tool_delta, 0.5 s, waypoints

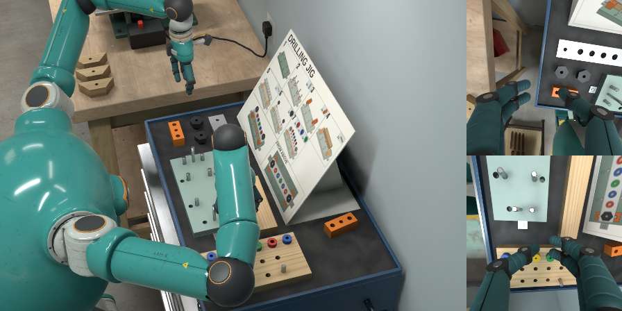R -6 1216 1104, 8 99 8, 92 -10 37, 14, tips 0 -16 145, 12 16 147, -12 15 146. L -149 1186 1547, 1 100 1, 36 0 -93, 43, tips 0 31 145, 12 -29 147, -12 -29 147. Base. Camera 1313, -1 69 73, 100 2 0

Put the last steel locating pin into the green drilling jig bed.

R438517509497492577501t500500500i500500500m500500500 L500500500500499500501t500501500i500500500m500500500 B500500500
